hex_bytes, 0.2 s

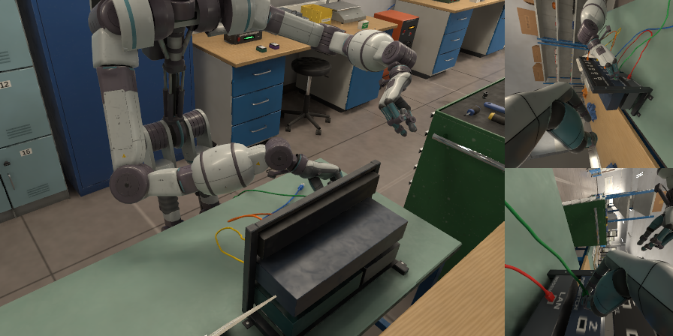R 302 778 957, 52 63 -58, 79 -10 60, 0, tips 22 44 153, 25 71 155, 9 56 78. L 499 585 1096, 46 64 -61, 77 4 63, 13, tips 21 -35 153, 23 -81 155, 8 -54 93. Base. Camera 1710, 2 57 82, 100 -4 0

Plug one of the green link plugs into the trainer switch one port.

7F880180F800800800FFF800800800800800800800800800800800800800800800E4D800800800800800800800800800800800800
